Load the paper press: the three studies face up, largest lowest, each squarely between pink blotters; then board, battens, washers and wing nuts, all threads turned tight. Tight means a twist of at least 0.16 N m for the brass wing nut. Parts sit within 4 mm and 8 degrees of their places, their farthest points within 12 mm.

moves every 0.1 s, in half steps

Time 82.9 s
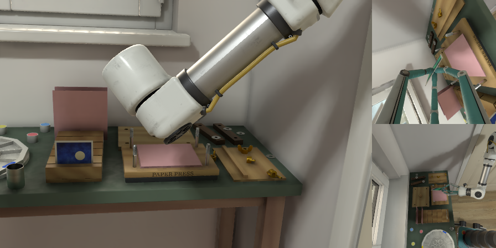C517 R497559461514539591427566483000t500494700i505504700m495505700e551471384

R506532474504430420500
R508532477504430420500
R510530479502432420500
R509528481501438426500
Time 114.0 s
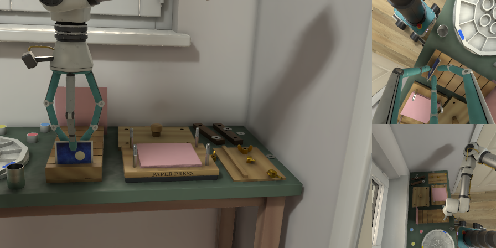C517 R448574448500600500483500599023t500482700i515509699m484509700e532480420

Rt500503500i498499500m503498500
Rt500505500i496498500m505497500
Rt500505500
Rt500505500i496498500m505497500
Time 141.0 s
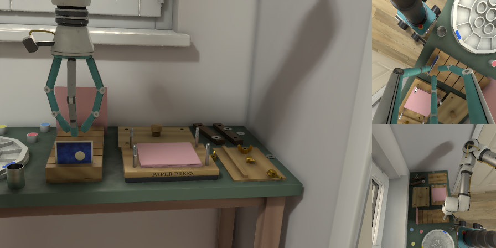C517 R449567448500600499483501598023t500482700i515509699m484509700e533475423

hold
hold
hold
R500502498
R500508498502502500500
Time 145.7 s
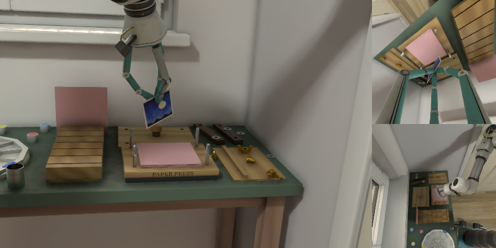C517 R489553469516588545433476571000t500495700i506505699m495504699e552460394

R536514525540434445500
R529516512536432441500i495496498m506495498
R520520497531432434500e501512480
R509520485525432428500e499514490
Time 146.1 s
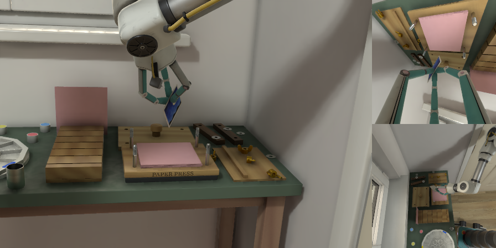C517 R496555474520569569406493534000t500495700i506505699m495505700e552463389

R502524472522434423500e496518498
R498524466520434421500e496520494
R497526462518434421500e497522484
R499526462518434419500
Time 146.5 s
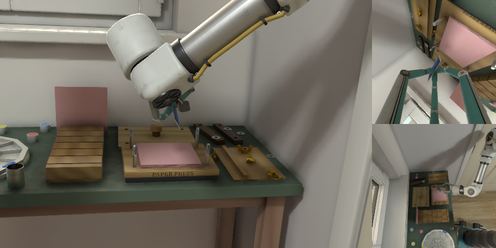C517 R496559470517551584407535497000t500495700i506505699m495505700e551467389

R501528462514434419500e502512474
R505530462512434417500e504504474
R509532465510434417500
R509532465508432416500
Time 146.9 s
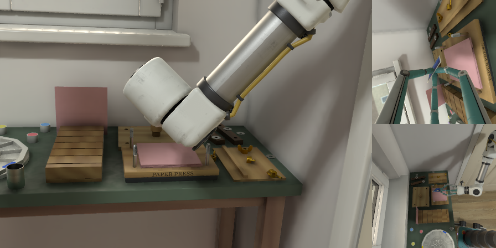C517 R496563464503538592441576471000t500495700i506505699m495505700e552469385

R508532469508434418500e508486477
R508530471506440422500e508484478
R508524475505452436500e505486484
R505514482503466456500
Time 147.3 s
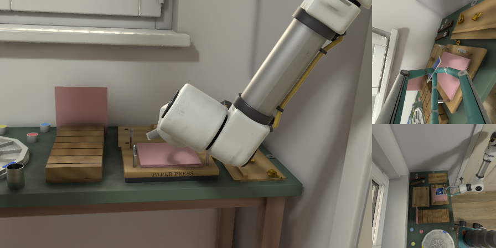C517 R497569459487537592494592462000t500495700i506505699m495505700e553467382

R503506490502480476500
Ri496495498m506494497
R498498498500498496500
hold
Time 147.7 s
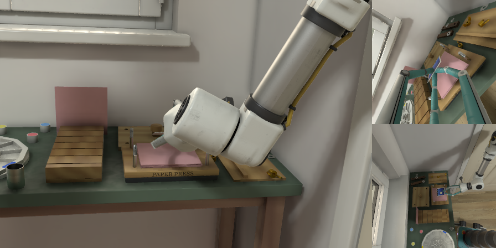C517 R497570458483538591507593463000t500495700i506505699m495505700e553465381

hold
hold
R498504500
R496510502500498500500
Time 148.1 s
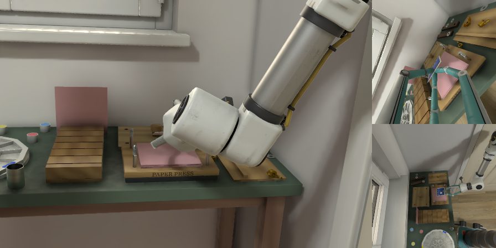C517 R497570458483538591507593463000t500495700i506505699m495505700e553466382

R496522506500496500500
R495532510500494500500
R495538508
R496536504500496500500
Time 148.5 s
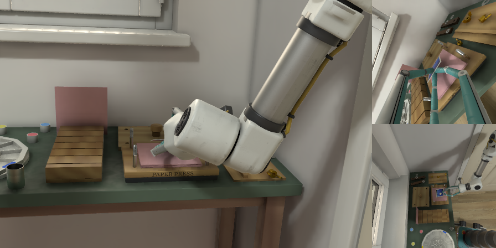C517 R497575460481538591508593463000t500495700i506505699m495505700e551469384

R496532498
R498526496m505493497
R498518494
R498510494t500505499i497497499m504495498
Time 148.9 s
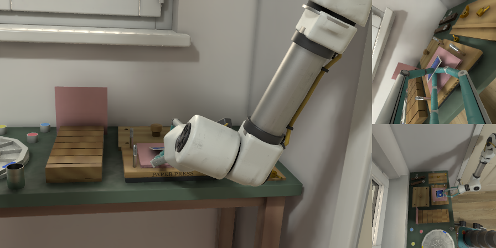C517 R496580460480537590508593463000t500495700i506505699m495504700e550473386

R500504496t500502499i499499499m501498499
Rt500499500i501500500m500501500
Ri501501500m499501500
Rt500498500i502501500m498501500
Rt500498500i502501500m497501500
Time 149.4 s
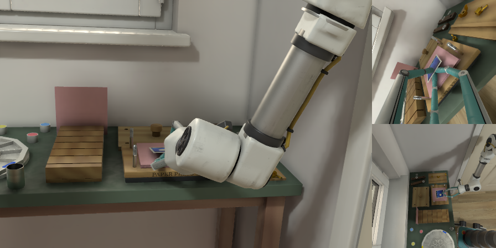C517 R497581459480538590508593463004t500493700i507506699m494506700e550474386

Rt500494500i505502500m495502500
Ri504501500m496501500
hold
Ri501500500
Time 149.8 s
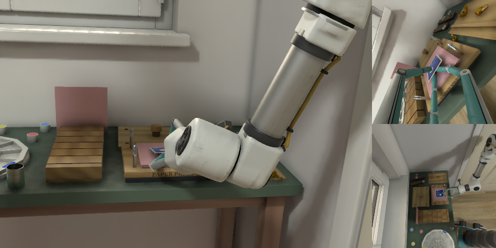C517 R497581459480538590508593463013t500487700i511507699m489507700e550474386

hold
Rm500499499
hold
R498496498m500499500
R498496500498500500500
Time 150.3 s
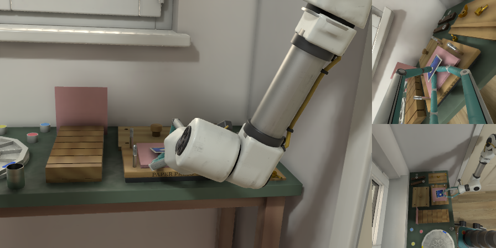C517 R497581459480538590508593463013t500487700i512507699m489506699e550474386

R498494500488500497500
R498490502476500494500i499499500
R498488502467500492500
R496488504463500491500
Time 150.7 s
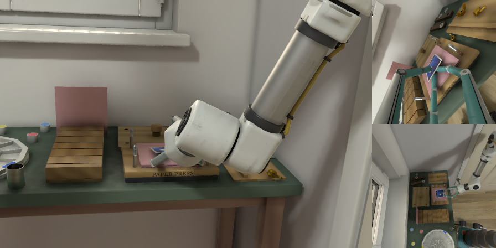C517 R497581459481548586511588453012t500487700i511506699m489506700e552468384

R494490504462500493500
R494490502464500493500
R496490498476498496500
R497492490
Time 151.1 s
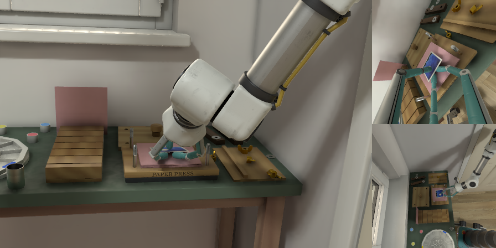C517 R497581459484565574514576436012t500487700i511506699m489506700e554461381

R499494484496500500500
R502494478
R504490474
R504486474
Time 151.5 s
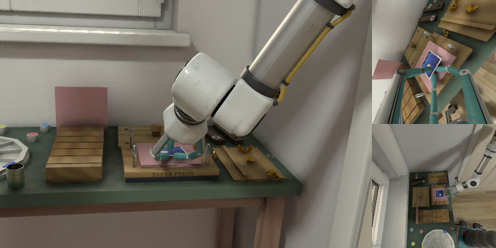C517 R497581457484567573514574435012t500487700i511506699m489506700e555459379

R499488482
hold
hold
hold
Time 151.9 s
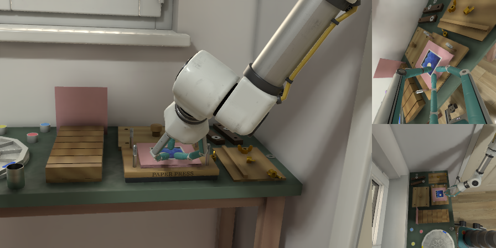C517 R498579454484567573514574435012t500487700i511506699m489506700e555458377

R498484498502510506500t500498499i502501500m498501500
R498472500503522516500t500495499i505503500m495503500
R494452506504546532500
R491438515504566548500t500497500
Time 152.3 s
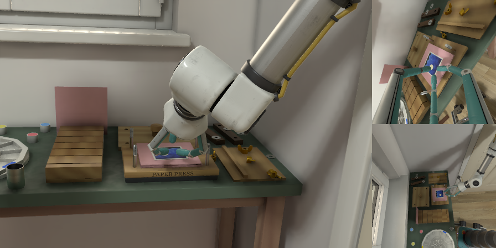C517 R498575454487565575500576435021t500483699i515508699m485508700e555457376

R487442541506582561500
R487454567505588569500e491526535
R482466587505590573500
R479470595503592572500
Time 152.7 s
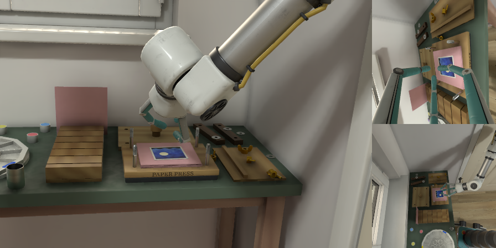C517 R497567464502561579442565451023t500482699i516509699m484509700e554461380

R471468592501592572500
R464464586499592574500
R454458579495590574500
R444454576493590572500e470530578
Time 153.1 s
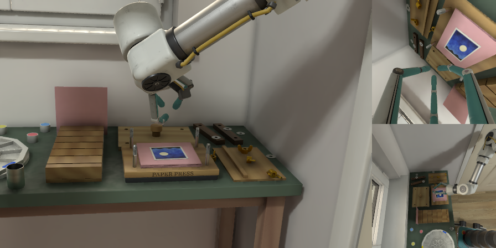C517 R493562480516566574404529495023t500482699i516509699m484509700e550469392

R430454573489588569500
R417454570485588567500
R401458567479586565500
R387460564474584560500e425528619
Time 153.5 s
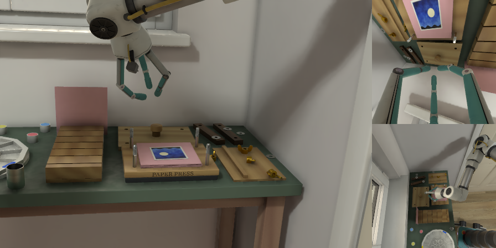C517 R480555492521579558411491545023t500482699i516509699m484509700e541475409

R373464561468582556500e411524626
R361466560464580554500e401520623
R355468558462578553500e396520611
R358472554462574551500e397518595
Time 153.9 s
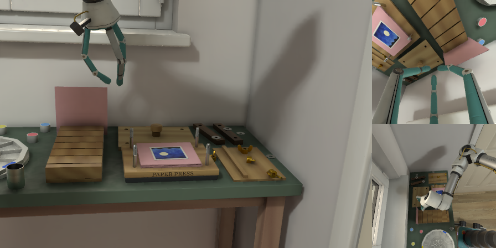C517 R457551501514594531448480583023t500482699i516509699m484509700e524479430

R378488547467564546500
R405506537473550536500
R442520524484530523500
R473524510
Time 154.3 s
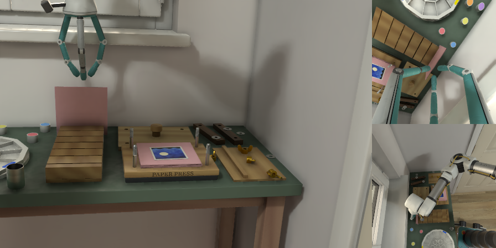C517 R439551507499599512481488598023t500482699i516509699m484509700e510483440

R492518503
hold
hold
hold
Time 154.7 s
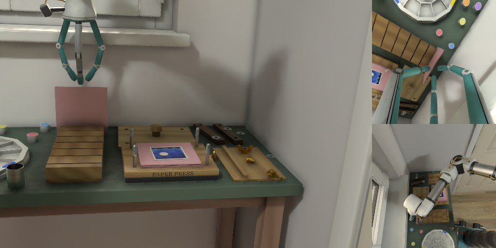C517 R438554508498599511483488598023t500482699i516509699m484509700e509484440

hold
R498502498
R498506498
R498516500
R496522500
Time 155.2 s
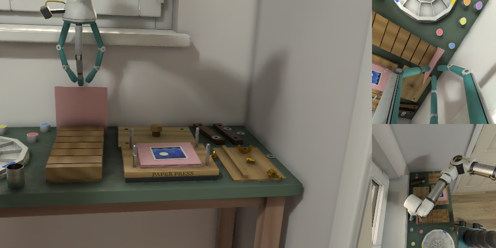C517 R438555508498599512483488598023t500482699i516509699m484509700e509485440

R496524498
R498522498
R498516498
R498512498
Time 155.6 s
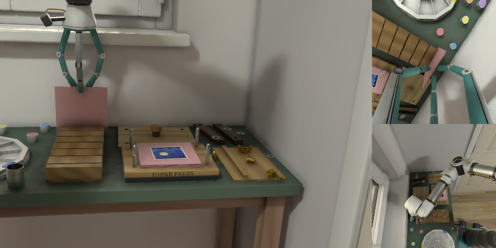C517 R438559508498599512483488598023t500482699i516509699m484509700e508486439

hold
hold
hold
Rt500504500i496498500m505497500
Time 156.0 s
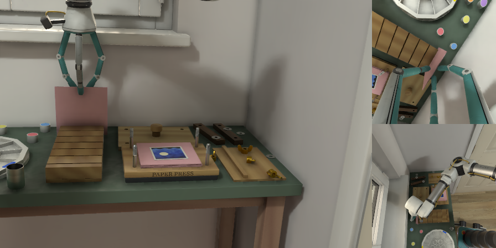C517 R438560508498599512483488598023t500482699i516509699m484509700e508487439

hold
Rt500504500i496498500
Rt500504500i496498500m505497500
Rt500504500i496498500m505497500
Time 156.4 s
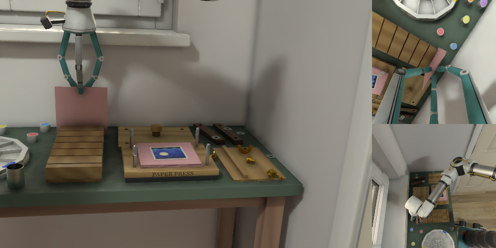C517 R438560508498599512483488598012t500487699i511506699m490506700e508487439

Rt500504500i496498500
Rt500504500i496498500m505497500
Rt500504500i496498500m505497500
Rt500499500i496497500m501500500
Rt500499500i496497500
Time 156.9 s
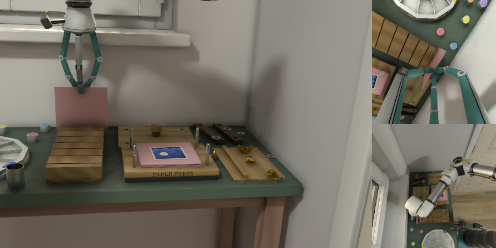C517 R438560508498599512483488598003t500490700i506504700m495504700e508487439

Rt500504498i496497498m506496497
Rt500509497i492496496m511493495
Ri493496496
Rt500507498m510494496
hold
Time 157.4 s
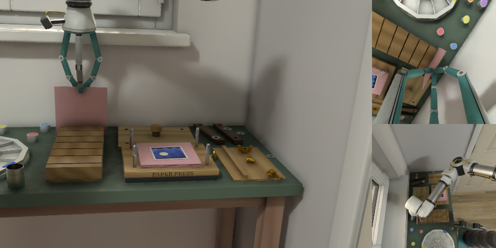C517 R438560508498599512483488598000t500492699i505503699m496503700e508487439

hold
R498488498
R498478498
R498458498
R504442498502500498500
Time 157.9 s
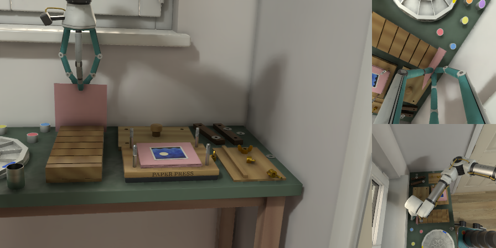C517 R438557508498599512483488598000t500492699i505503699m496503700e509486440

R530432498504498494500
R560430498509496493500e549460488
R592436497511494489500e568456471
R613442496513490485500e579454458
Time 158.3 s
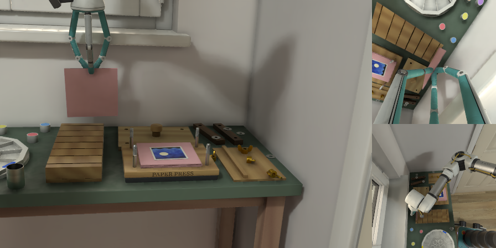C517 R446546508501599516480485597000t500492699i505503699m497503699e516480438

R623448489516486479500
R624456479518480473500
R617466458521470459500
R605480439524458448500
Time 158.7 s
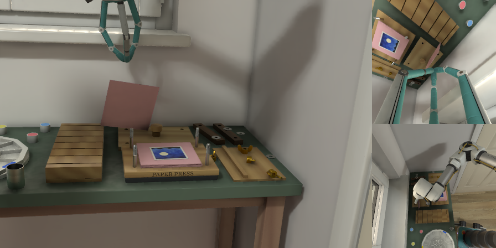C517 R466539507511596525470479593000t500494699i506502699m497502699e529473428

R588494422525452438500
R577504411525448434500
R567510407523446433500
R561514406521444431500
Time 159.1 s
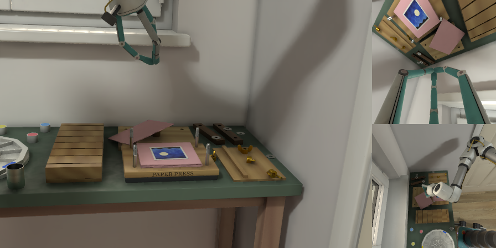C517 R485538494535580548434485574000t500493699i506502699m497502699e539473415

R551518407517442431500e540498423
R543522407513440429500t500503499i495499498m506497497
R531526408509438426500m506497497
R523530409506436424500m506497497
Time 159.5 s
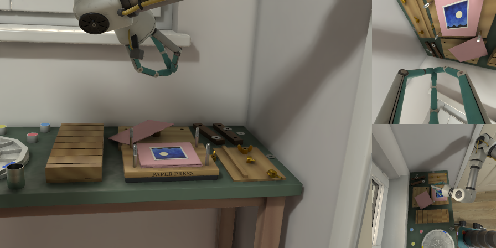C517 R495540480543559569412512545000t500493699i506502699m496502699e545473403

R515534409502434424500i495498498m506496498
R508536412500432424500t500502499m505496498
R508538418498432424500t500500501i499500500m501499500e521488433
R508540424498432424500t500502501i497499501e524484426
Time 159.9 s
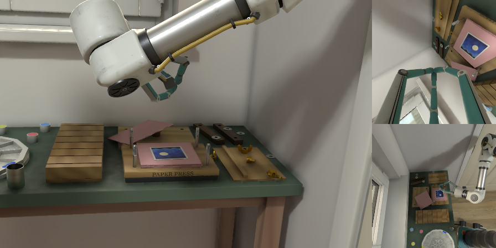C517 R497545467536542583413548514000t500493699i506502699m496502700e548473392

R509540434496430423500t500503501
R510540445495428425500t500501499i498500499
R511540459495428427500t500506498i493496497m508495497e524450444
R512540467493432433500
